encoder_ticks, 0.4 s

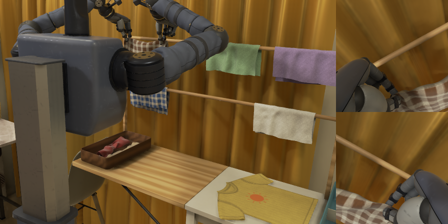R joints 104 19 -70 93 58 -93 77, 593 2 574, 22 18 -96, 97 -11 21, 0, tips 16 40 124, 18 55 125, 7 45 63, -10 43 56, -22 42 51. L joints 107 50 -76 94 80 -71 44, 615 200 573, 17 -23 -96, -97 11 -20, 0, tips 15 -40 124, 16 -54 125, 7 -45 63, -10 -43 56, -22 -42 51. Torso joints 826. Base. Camera -715 -689 680, 86 43 -28, 46 -89 4
3228,2259,1254,3107,2705,985,2929,0,16,40,124,18,55,125,7,45,63,-10,43,56,-22,42,51,3264,2620,1185,3123,2962,1235,2546,0,15,-40,124,16,-54,125,7,-45,63,-10,-43,56,-22,-42,51,826,0,0,2048

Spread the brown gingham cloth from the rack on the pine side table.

3228,2259,1256,3106,2705,983,2927,0,16,53,119,19,40,119,7,45,63,-10,43,56,-22,42,51,3262,2619,1189,3122,2962,1231,2544,0,16,-54,119,18,-41,120,6,-45,63,-10,-43,56,-21,-42,51,783,0,0,2048
